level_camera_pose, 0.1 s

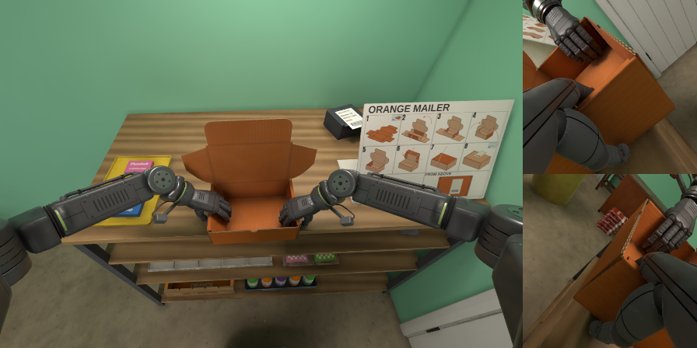R 95 612 328, -6 100 -1, -99 -6 -9, 26, tips 12 20 104, 18 59 106, 4 59 105, -11 59 102, -23 60 92. L -136 606 345, 7 100 1, -100 7 -4, 41, tips 13 -23 104, 17 -79 106, 3 -76 105, -10 -73 102, -23 -67 91. Base. Head -3 49. Camera 630, 0 76 65, 100 0 0
R524653332494600499401494491026t500500500i500500500m500500500r500500500l500500500 L466652336507600501400507496041t500500500i500500500m500500500r500500500l500500500 B500500500 E500500

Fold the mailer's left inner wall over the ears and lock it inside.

R524653332493600499401493491026r500499500 L465652336507600500400507495040t500499500i500499500r500501500l500502500
